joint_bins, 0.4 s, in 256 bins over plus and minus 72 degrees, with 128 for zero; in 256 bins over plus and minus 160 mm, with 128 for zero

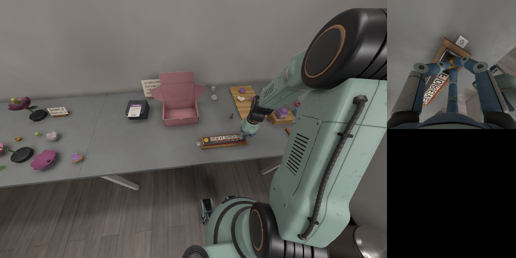R joints 16 27 121 4 26 158, 381 -117 51, 0 -1 -100, -100 -4 0, 11, tips 0 -11 144, 14 4 146, -9 10 145. Torso joints 282. Base. Head -6 57. Camera 40 203 699, 54 -5 -84, -10 -100 0

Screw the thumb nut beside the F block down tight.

128 127 128 128 129 92 0 128 124 131 133 130 133 123 130 133 128 128 128 128 128 128
